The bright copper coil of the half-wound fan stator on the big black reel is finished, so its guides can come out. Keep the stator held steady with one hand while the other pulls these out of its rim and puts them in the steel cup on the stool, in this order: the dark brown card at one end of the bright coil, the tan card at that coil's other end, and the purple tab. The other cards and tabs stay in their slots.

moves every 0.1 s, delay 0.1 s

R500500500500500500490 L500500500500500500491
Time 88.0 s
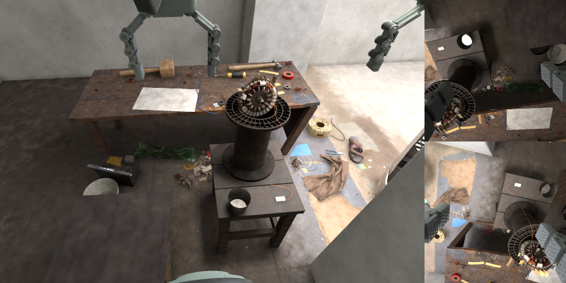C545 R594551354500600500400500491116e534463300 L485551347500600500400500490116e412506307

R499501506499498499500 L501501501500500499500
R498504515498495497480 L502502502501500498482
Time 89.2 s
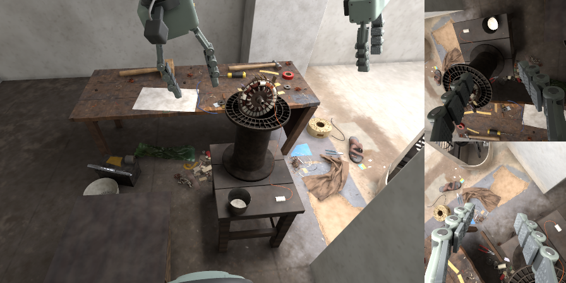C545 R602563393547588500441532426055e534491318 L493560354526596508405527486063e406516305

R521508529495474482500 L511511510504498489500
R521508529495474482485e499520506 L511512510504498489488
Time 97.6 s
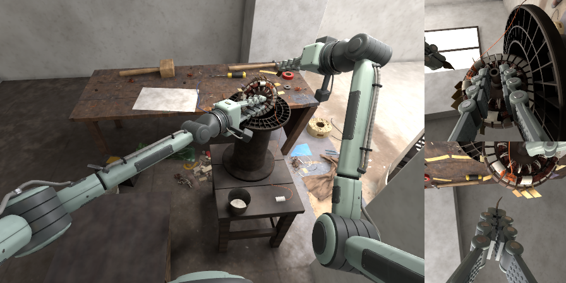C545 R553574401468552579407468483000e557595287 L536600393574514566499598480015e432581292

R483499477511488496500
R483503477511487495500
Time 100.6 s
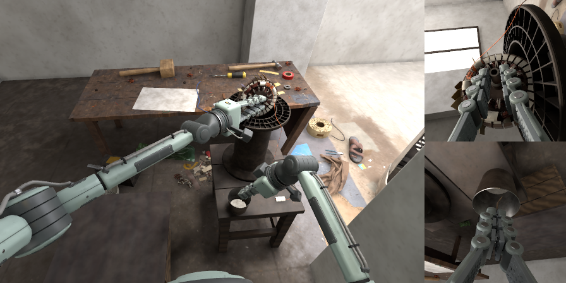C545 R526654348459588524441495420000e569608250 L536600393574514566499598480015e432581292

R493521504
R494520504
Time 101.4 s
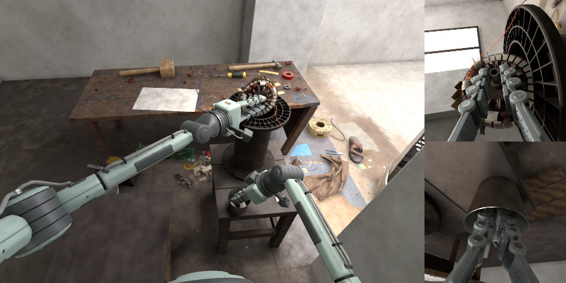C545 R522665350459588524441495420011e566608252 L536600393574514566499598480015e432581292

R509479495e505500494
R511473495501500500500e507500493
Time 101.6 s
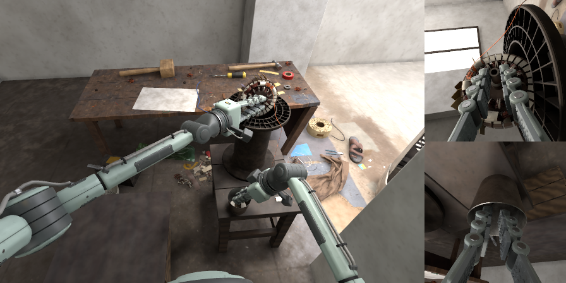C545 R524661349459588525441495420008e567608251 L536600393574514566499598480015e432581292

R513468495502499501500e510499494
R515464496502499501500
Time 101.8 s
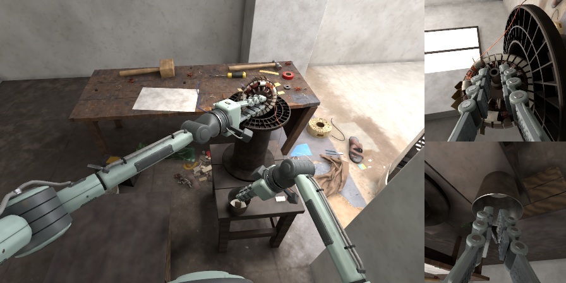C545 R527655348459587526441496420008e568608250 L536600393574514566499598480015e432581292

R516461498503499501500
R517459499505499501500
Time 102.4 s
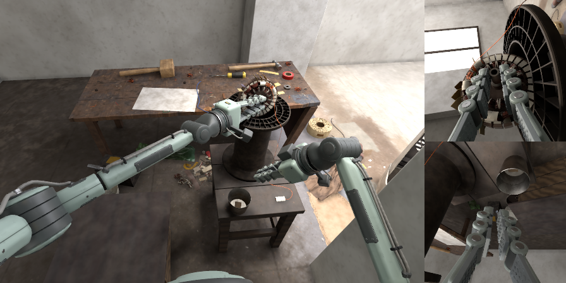C545 R538627349455582537443505418008e578607247 L536600393574514566499598480015e432581292

R515455519515497504500e510496505
R512456522516497504500e508496509
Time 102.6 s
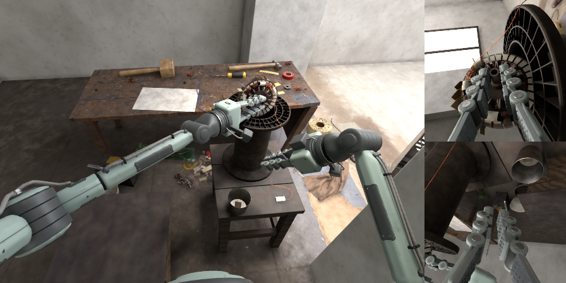C545 R542617352452576544444513418008e580606248 L536600393574514566499598480015e432581292

R508456525517497504500e505497512
R504457527517497504500e501497515
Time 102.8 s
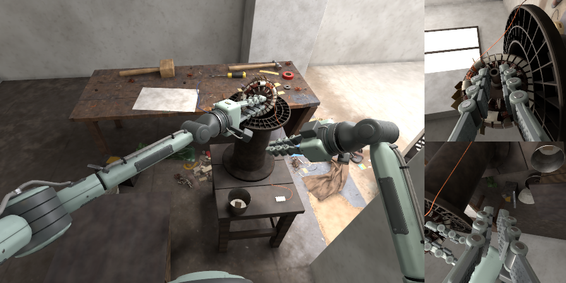C545 R544607357449568552445521419008e582605250 L536600393574514566499598480015e432581292

R500458530516497504500e498497519
R498461532516497503500e496497522
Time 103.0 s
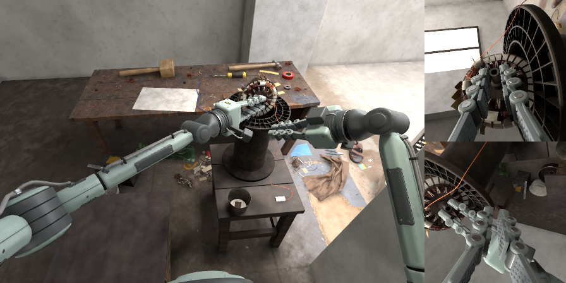C545 R544598364446560559447530421008e583604253 L536600393574514566499598480015e432581292

R495462534516497503500
R494462535516497503500
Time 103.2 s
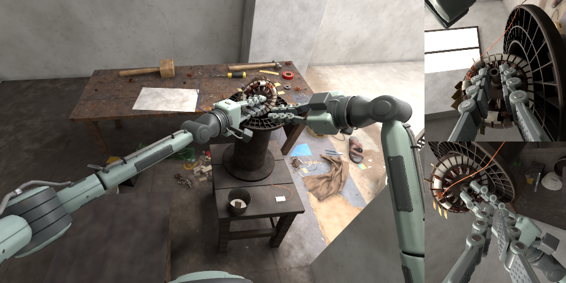C545 R544589371443551564448538423008e582604258 L536600393574514566499598480015e432581292

R497464536513498503500
R503468537510499502500
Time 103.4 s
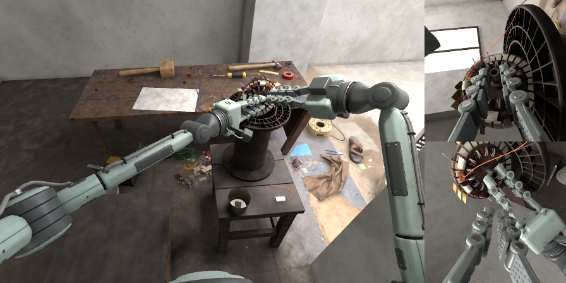C545 R543581379440542568449545427008e581602264 L536600393574514566499598480015e432581292

R511478536503500500500e501484535
R517490534496501499500
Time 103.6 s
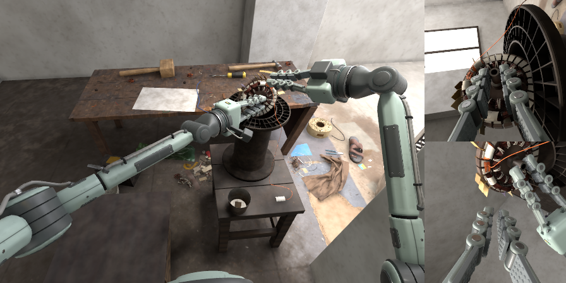C545 R544574387439538570449549429008e581599272 L536600393574514566499598480015e432581292

R509504529494502499500
R498514522496502499500
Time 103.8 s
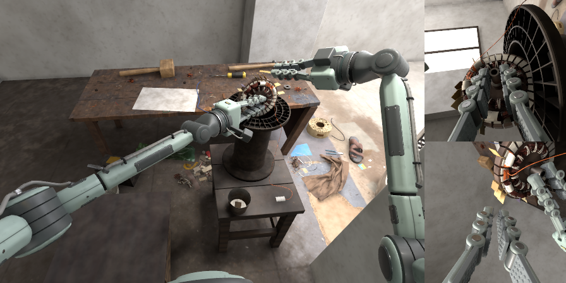C545 R547573394440541568449546427008e582595280 L536600393574514566499598480015e432581292

R492516513498501499500
R492512507
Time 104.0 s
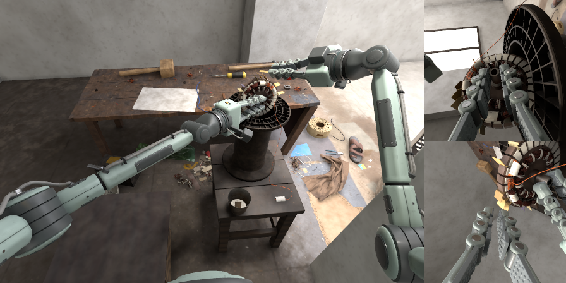C545 R546576399441543568449544427008e581593283 L536600393574514566499598480015e432581292

R495507503
hold
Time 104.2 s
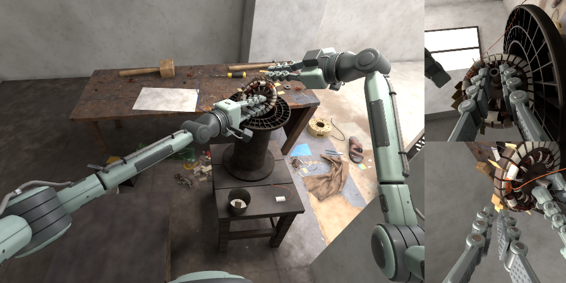C545 R544579400441544567449544426008e580593284 L536600393574514566499598480015e432581292

hold
hold
R498502502
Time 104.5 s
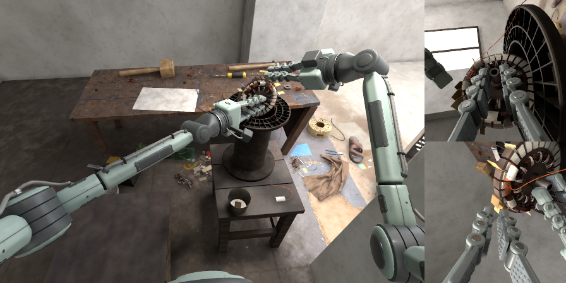C545 R544579400441544568449544427008e580593284 L536600393574514566499598480015e432581292

R496504504499500499500
R495505506
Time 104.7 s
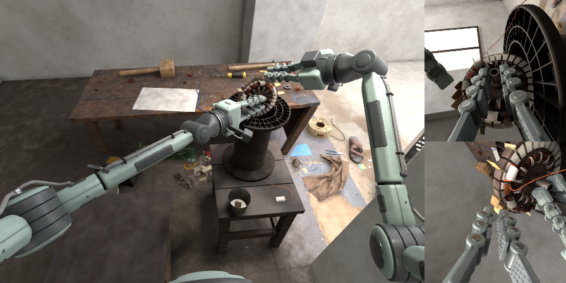C545 R544579400441544568449544426008e579593284 L536600393574514566499598480015e432581292

R495504506
R496502504
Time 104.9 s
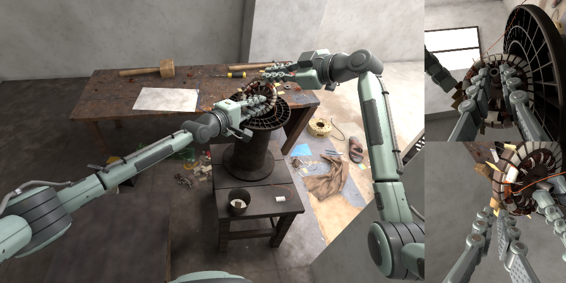C545 R543581402441545567449544426008e579593285 L536600393574514566499598480015e432581292

R497502502
R498501502
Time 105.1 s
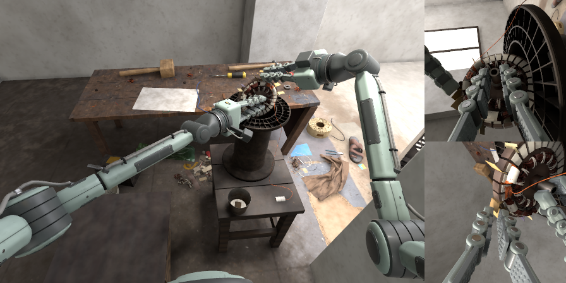C545 R542581402441545567449544426008e578593286 L536600393574514566499598480015e432581292

hold
hold
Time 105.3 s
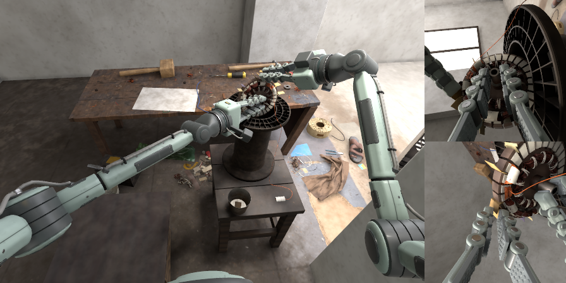C545 R542581403441545567449544426008e578593286 L536600393574514566499598480015e432581292

R500500500500500500492
hold
hold
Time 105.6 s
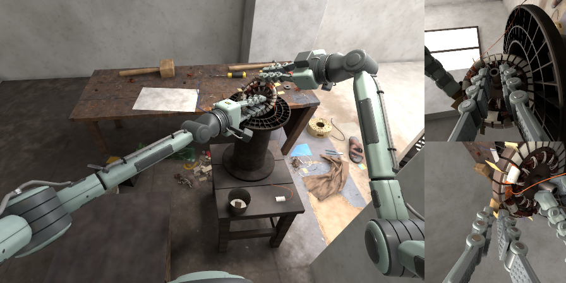C545 R541581403441545567449544426008e578593286 L536600393574514566499598480015e432581292

hold
hold
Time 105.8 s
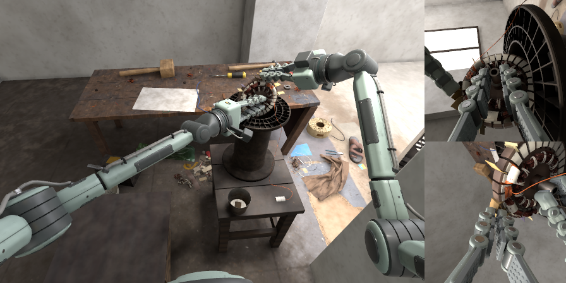C545 R542581403441545567449544426002e578593286 L536600393574514566499598480015e432581292

hold
hold
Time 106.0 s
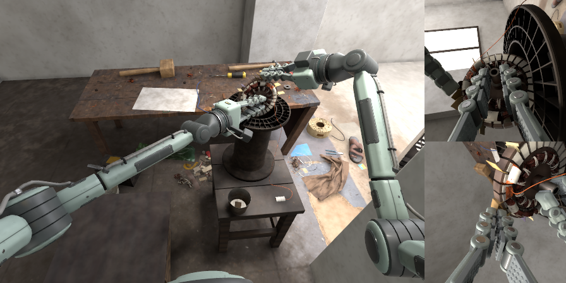C545 R542581403441545568449544426000e578593286 L536600393574514566499598480015e432581292

R500500500
R501498500
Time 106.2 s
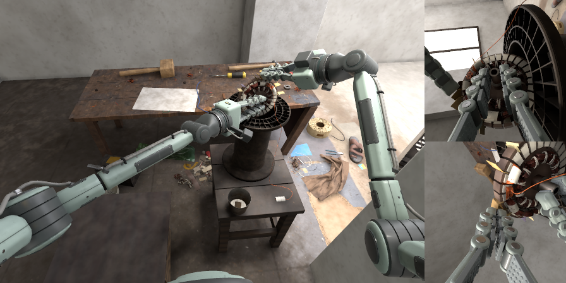C545 R542581403441545568449545426000e578593286 L536600393574514566499598480015e432581292

R502496501
R503493502
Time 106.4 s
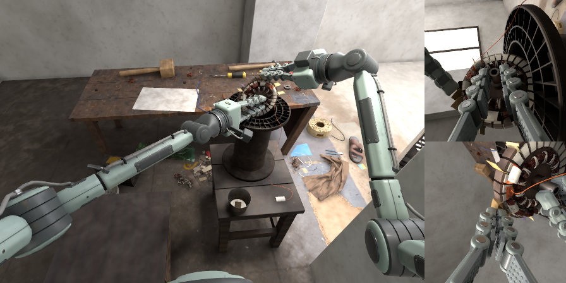C545 R542581403441545567449544426000e578593286 L536600392574514566499598480015e432581291

R505491502
R507489502
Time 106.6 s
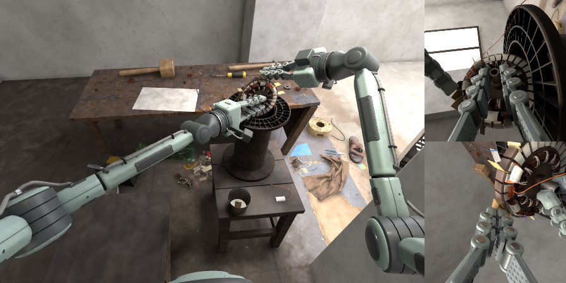C545 R542580403441546567449543426000e578592287 L536600392574514566499598481015e432581291

R507489502
hold
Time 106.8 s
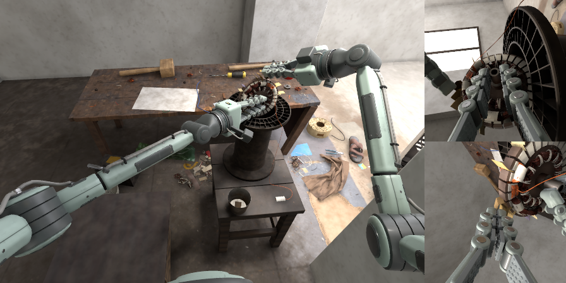C545 R543578404441545567449544426000e579591287 L537600392574514566499598480015e432581291

hold
hold
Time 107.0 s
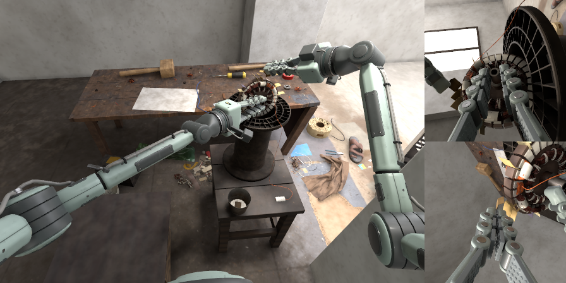C545 R544578404441545567449544426000e579591288 L536600392574515566499598480015e432581292

R504495496
R507489491501500500500
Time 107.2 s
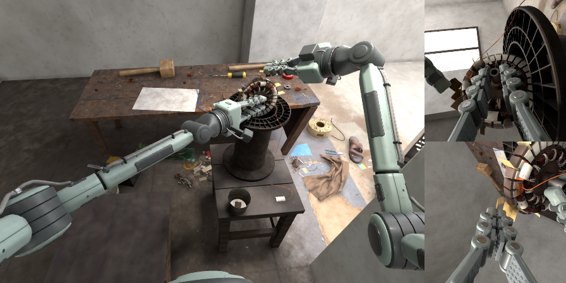C545 R544577404441545567449544426000e579591288 L536600392574515566499598480015e432581292

R507486483503500501500e504506489
R502488474504499502500e502512481
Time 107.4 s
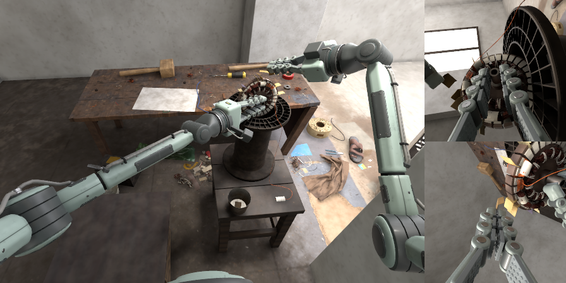C545 R546574401441544568449545427000e581591287 L536600392574515566499598480015e432581292

R493498465505498502500e499519469
R486511459504498502500e496523460
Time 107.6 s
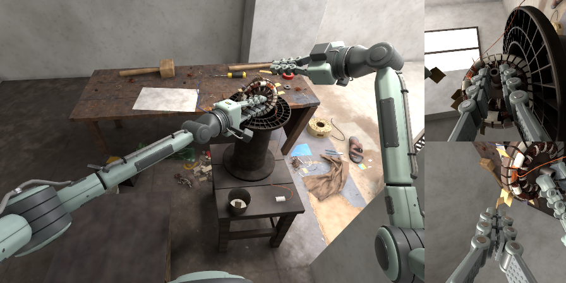C545 R546572395440541569449547428000e581593283 L537600392574515566499598480015e432581292

R489523458499500500500e497521458
R496532459493501499500e501515461
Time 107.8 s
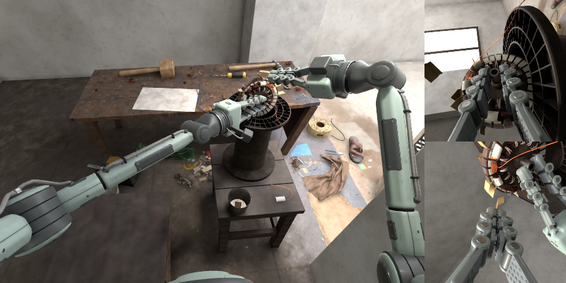C545 R543576385440539570449548429000e580598274 L537600392574515566499598480015e432581292

R502537460487502498500e504510466
R505540462484502497500e506506471
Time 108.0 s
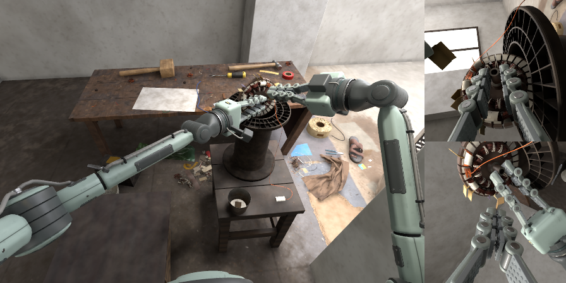C545 R543583376441544568448544427000e580602265 L536600392574515566499598480015e432581292

R505542465483503497500e506504474
R503544467482503496500e504503477
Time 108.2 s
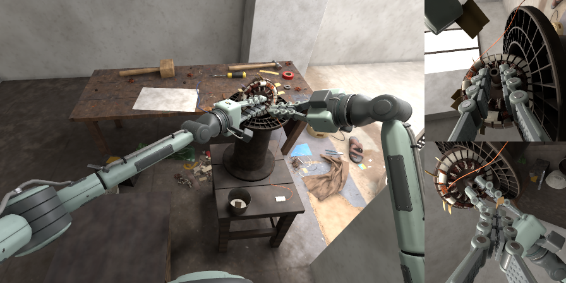C545 R544592368444553563447536423000e581604259 L536600392574515566499598480015e432581292

R499544469482503496500e502503482
R495545471482503496500e499503485
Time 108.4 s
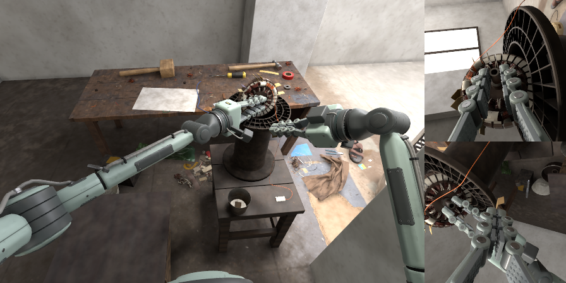C545 R544601361447563557446527420000e582604253 L536600392574515566499598480015e432581292

R491547474482503496500e495503489
R487547478483503496500e492503493
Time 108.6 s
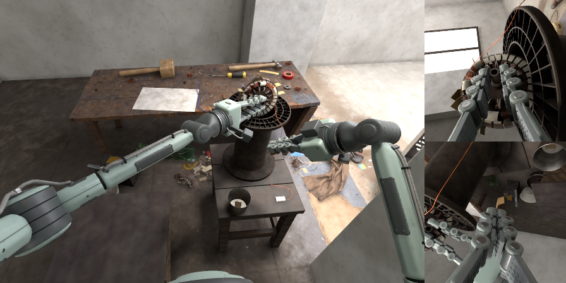C545 R543611355450571549445518419000e582605250 L536600392574515566499598480015e432581292

R483548481484502496500e489504497
R481547484485502496500
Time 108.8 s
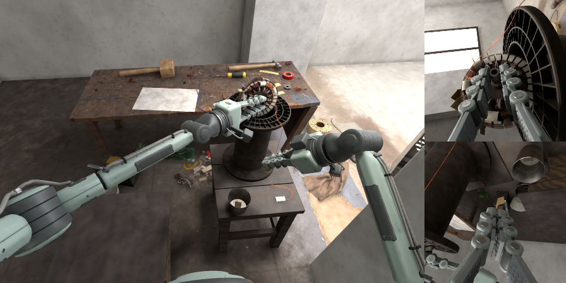C545 R540622351453578541443509418000e580606248 L536600392574515566498598480015e432581292

R480545489487502496500
R481542493489502497500
